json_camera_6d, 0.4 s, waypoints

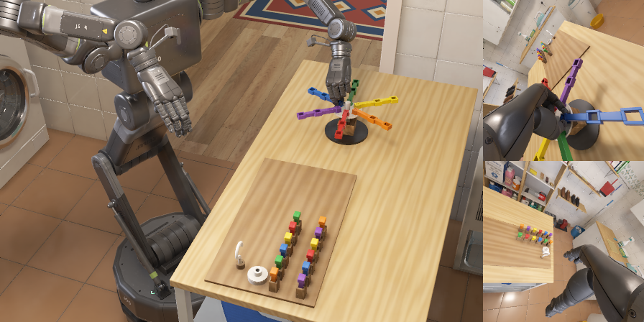R -170 -104 1681, 3 77 63, 68 45 -58, 96, tips 15 -12 123, 21 106 124, 4 106 125, -13 107 122, -28 104 102. L 307 -192 2200, 21 82 53, 36 -57 73, 0, tips 5 -35 122, 16 -57 125, 7 -45 62, -10 -43 56, -22 -42 51. Base. Camera 1352, -3 -78 -63
{"right": {"position": [-0.170, -0.104, 1.681], "rotation": [0.734, -0.446, 0.513, 0.679, 0.450, -0.581], "gripper": 0.096, "thumb": [0.015, -0.012, 0.123], "index": [0.021, 0.106, 0.124], "middle": [0.004, 0.106, 0.125], "ring": [-0.013, 0.107, 0.122], "little": [-0.028, 0.104, 0.102]}, "left": {"position": [0.307, -0.192, 2.200], "rotation": [-0.907, -0.036, 0.420, 0.363, -0.574, 0.734], "gripper": 0.000, "thumb": [0.005, -0.035, 0.122], "index": [0.016, -0.057, 0.125], "middle": [0.007, -0.045, 0.062], "ring": [-0.010, -0.043, 0.056], "little": [-0.022, -0.042, 0.051]}, "base": [0.000, 0.000, 0.000]}

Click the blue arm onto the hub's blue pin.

{"right": {"position": [-0.170, -0.105, 1.682], "rotation": [0.734, -0.445, 0.513, 0.679, 0.449, -0.581], "gripper": 0.096, "thumb": [0.015, -0.012, 0.123], "index": [0.021, 0.106, 0.124], "middle": [0.004, 0.106, 0.125], "ring": [-0.013, 0.107, 0.122], "little": [-0.028, 0.104, 0.102]}, "left": {"position": [0.307, -0.194, 2.199], "rotation": [-0.913, -0.027, 0.406, 0.346, -0.576, 0.741], "gripper": 0.000, "thumb": [0.018, -0.065, 0.110], "index": [0.022, -0.028, 0.109], "middle": [0.006, -0.045, 0.062], "ring": [-0.010, -0.043, 0.056], "little": [-0.021, -0.042, 0.051]}, "base": [0.000, 0.000, 0.000]}
